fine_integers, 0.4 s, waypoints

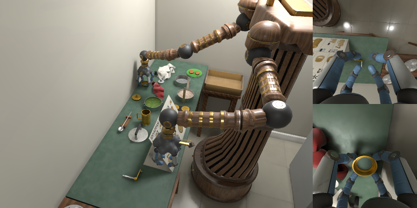R 814 -300 24, 0 0 -100, 60 -80 0, 71, tips 0 -46 179, 46 0 179, 0 45 178, -45 0 179. L 499 720 304, 0 0 -100, -64 77 0, 40, tips 0 30 179, 29 0 179, 0 -30 179, -29 0 179. Base. Camera 445 1410 1246, 12 -75 -65, -99 -16 1
81379,-30011,2388,29739,10011,-38,7141,0,-4637,17867,4573,-34,17860,-6,4464,17837,-4518,-12,17851,49865,72033,30377,-10751,29510,23,3994,0,2991,17940,2940,-1,17896,-2,-2963,17890,-2917,2,17895,0,0,0

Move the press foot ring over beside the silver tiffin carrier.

79269,-29582,10280,29159,11541,0,5693,0,-3989,17675,3385,-39,17505,2,3366,17487,-3410,-11,17496,49843,72033,30386,-10749,29508,22,3974,0,2984,17942,2978,0,17911,-2,-2945,17912,-2954,2,17911,1,-1,0
